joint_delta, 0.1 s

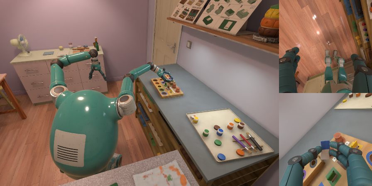R joints 122 7 100 51 37 64 7, 673 -496 130, -1 -88 -48, -89 22 -40, 17, tips 0 -17 145, 12 17 146, -12 16 146. L joints 126 68 -71 102 -71 100 -26, 494 164 149, 0 0 -100, 0 -100 0, 126, tips 0 75 145, 12 -74 147, -12 -74 147. Torso joints 361. Base. Camera -579 -453 796, 81 17 -56, 21 -98 1

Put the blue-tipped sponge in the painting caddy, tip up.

R477467482515474464468498t500500501i500500500m500499500 B500500500
